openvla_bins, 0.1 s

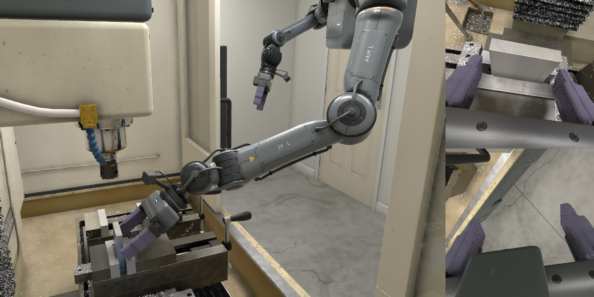R 150 -183 1470, -27 96 -5, 20 11 97, 94. L -215 202 775, -75 64 -15, -39 -26 88, 85. Base. Camera 1465, 0 -96 -28

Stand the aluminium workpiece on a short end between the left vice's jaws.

128 128 128 128 128 128 255 128 128 128 128 128 128 232 128 128 128
